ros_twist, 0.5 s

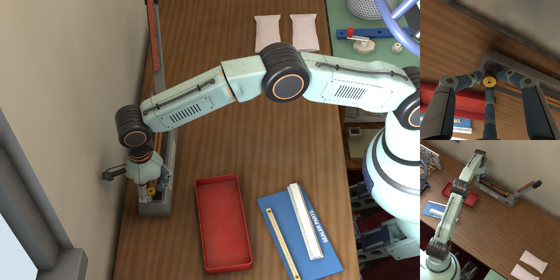R 607 198 88, 0 0 -100, -5 -100 0, 31, tips 0 -24 146, 20 12 147, -20 11 147. Base. Camera 287 1017 1317, 12 -62 -77, -99 -9 -8

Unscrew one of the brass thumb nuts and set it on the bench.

twist: {linear: {x: 0.000, y: 0.000, z: 0.000}, angular: {x: 0.00, y: 0.00, z: 0.20}}
gripper: {position: 0.017}
thumb: {thumb_x: 0.000, thumb_y: 0.013, thumb_z: 0.002}
index: {index_x: -0.013, index_y: -0.008, index_z: 0.000}
middle: {middle_x: 0.015, middle_y: -0.010, middle_z: 0.000}
cmd_vel: {linear: {x: 0.000, y: 0.000}, angular: {z: 0.000}}
